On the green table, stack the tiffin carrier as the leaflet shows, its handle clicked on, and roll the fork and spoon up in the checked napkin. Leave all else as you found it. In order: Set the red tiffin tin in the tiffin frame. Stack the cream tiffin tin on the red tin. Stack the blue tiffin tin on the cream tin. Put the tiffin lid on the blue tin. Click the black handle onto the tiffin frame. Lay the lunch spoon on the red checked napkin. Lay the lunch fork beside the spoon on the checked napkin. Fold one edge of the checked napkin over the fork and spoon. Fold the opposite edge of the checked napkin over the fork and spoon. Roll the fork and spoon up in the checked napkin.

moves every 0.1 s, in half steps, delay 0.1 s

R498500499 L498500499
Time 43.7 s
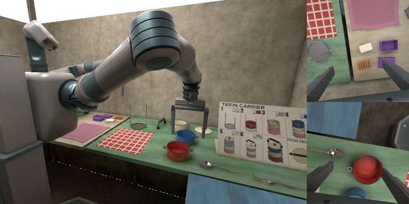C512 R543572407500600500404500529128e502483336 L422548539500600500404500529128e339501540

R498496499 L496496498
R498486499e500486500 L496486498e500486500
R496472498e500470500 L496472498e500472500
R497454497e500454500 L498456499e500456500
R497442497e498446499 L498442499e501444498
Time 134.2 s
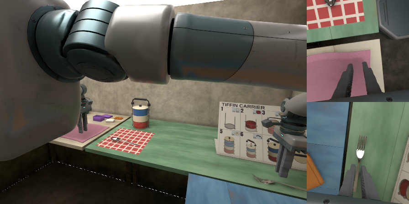C512 R628594372500600500532500595015e586496305 L390594461500600500469500405025e309509444

hold
hold
R504510498500500500513
R506524499
R506546499
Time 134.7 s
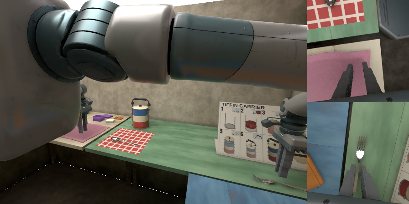C512 R627595372500600500532500595026e586496306 L390594461500600500469500405025e309509444

R506560499
R504558498e502518526
R502546499
R499526498
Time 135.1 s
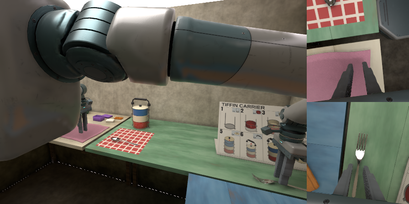C512 R629603373500600500531500595028e586499309 L390594461500600500469500405025e309509444

hold
hold
hold
hold
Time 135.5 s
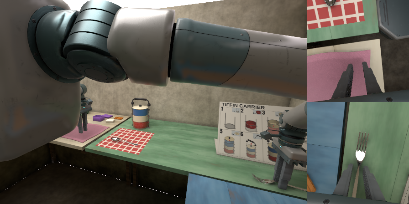C512 R629606372500600500532500595028e586500311 L390594461500600500469500405025e309509444

R500500500500500500472
hold
hold
hold
R494492501500498500500
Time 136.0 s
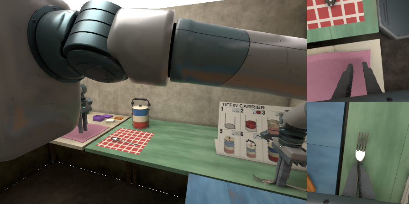C512 R629606373500600500532500595006e586500311 L390594461500600500469500405025e309509444

R488482503500494500500
R470472512500486500500
R447472524500472500500
R424476535500460500500
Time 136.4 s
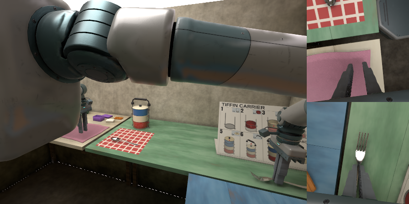C512 R626603374500600500527500596006e586499310 L390594461500600500469500405025e309509444

R411484541500454500500
R404488545500452500500
R403492548501450502500
R403494548501450502500
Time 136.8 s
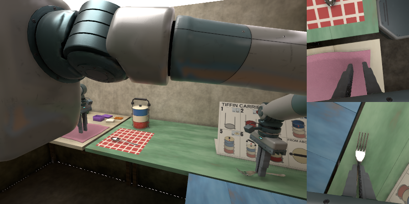C512 R612601381501600500501500600006e586497308 L390594461500600500469500405025e309509444

R403496548501450502500
R404496545500450500500
R404496545500450500500
R403496548500450500500
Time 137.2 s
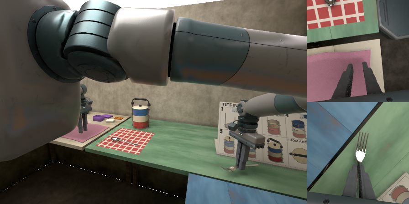C512 R596600389501600500472500596006e586499311 L390594461500600500469500405025e309509444

R403496548501450502500e501510542
R402496546501450502500
R404496545501450502500
R404498545500450500500
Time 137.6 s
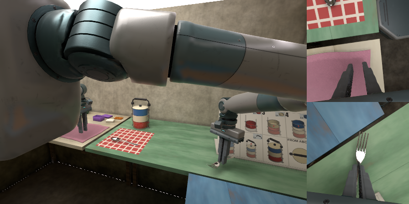C512 R580599397500600500446500584006e586501317 L390594461500600500469500405025e309509444

R404498545500450500500
R403496548500450500500
R404496545500450500500
R404496545500450500500e490520570
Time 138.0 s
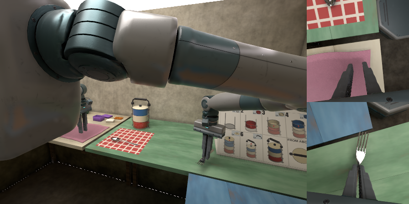C512 R566599404500600500426500567006e585504326 L390594461500600500469500405025e309509444

R404498545500450500500e488516575
R403496548501450502500
R402498546499450503500
R405496547500450500500
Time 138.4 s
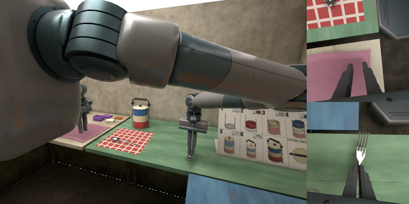C512 R548598413500600500408500540006e584507337 L390594461500600500469500405025e309509444

R404498545500450500500
R404498545500450500500
R404498545500450500500
R405496547500450500500
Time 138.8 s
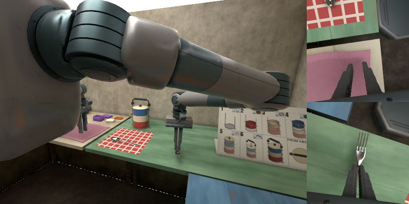C512 R532598421500600500401500512006e580511351 L390594461500600500469500405025e309509444

R405496547500450500500e461510588
R405496547501450502500e456508588
R404498545501450502500e454506587
R404498545501450502500
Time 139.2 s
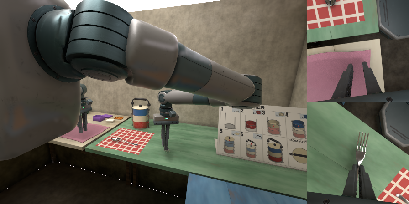C512 R516597429500600500402500483006e573513365 L390594461500600500469500405025e309509444

R404498545502450499500
R404496545502450499500
R405496547502450499500
R405496547500450500500
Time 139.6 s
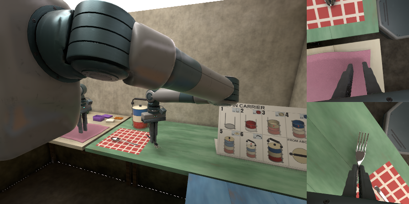C512 R500596437500600500411500455006e565515380 L390594461500600500469500405025e309509444

R405498547500450500500
R404498545500450500500
R404498545501450502500e425494575
R404498545503450501500e422494572
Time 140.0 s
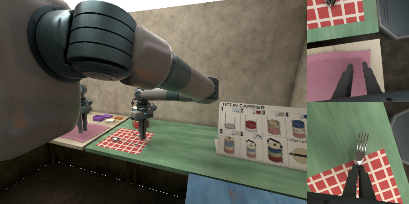C512 R485596445500600500428500431006e553516393 L390594461500600500469500405025e309509444

R405498547503450501500
R406500544500450500500
R408502543500452500500
R418502538500458500500
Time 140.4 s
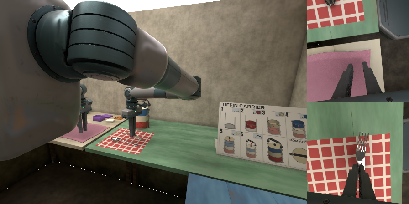C512 R471596452500600500448500415006e540515405 L390594461500600500469500405025e309509444

R437502531503466501500
R460502519503478501500
hold
hold
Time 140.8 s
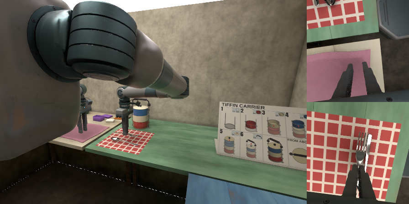C512 R459596457500600500467500406006e529515411 L390594461500600500469500405025e309509444

hold
R499500498
hold
R499502498
R502510499
R504522498
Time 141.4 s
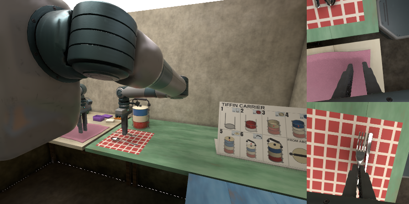C512 R458596458500600500468500405006e528515412 L390594461500600500469500405025e309509444

R503538496
R503550496
R500548496
R501538497
